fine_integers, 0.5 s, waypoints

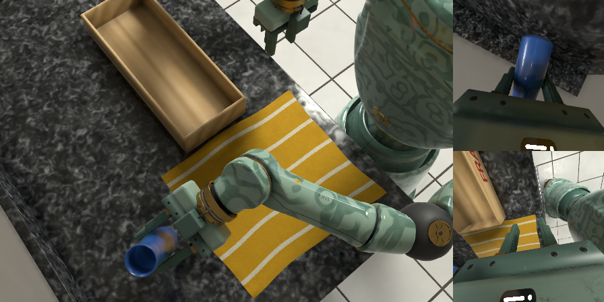R 367 -185 154, 0 0 -100, -100 -1 0, 40. L 782 1 127, 87 -11 -49, -3 96 -27, 52. Base. Camera 768 187 873, -23 -32 -92, -81 59 0
36726,-18462,15380,-22304,22064,-38,4000,78218,108,12712,-1918,20814,-2699,5249,0,0,0

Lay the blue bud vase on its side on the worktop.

36735,-18429,15375,-22302,22062,-55,4000,67627,-803,10712,-9580,23461,-3066,4225,6,4,-2
